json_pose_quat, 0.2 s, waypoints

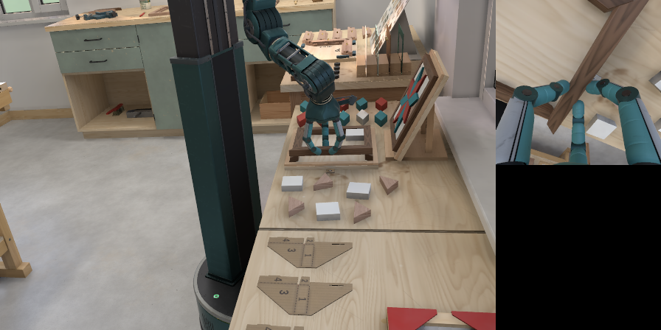R 283 -43 61, 0 4 -100, 39 -92 -4, 26, tips 0 -23 153, 18 10 152, -18 11 151. Base. Camera 845 -1175 635, -54 73 -43, 83 55 -11
{"arm": {"position": [0.283, -0.043, 0.061], "rotation": [0.022, -0.980, -0.197, -0.006], "gripper": 0.026, "thumb": [0.000, -0.023, 0.153], "index": [0.018, 0.010, 0.152], "middle": [-0.018, 0.011, 0.151]}, "base": [0.000, 0.000, 0.000]}

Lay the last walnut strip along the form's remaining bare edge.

{"arm": {"position": [0.282, -0.043, 0.058], "rotation": [0.018, -0.980, -0.197, -0.003], "gripper": 0.012, "thumb": [0.000, -0.013, 0.148], "index": [0.016, 0.004, 0.150], "middle": [-0.016, 0.004, 0.149]}}
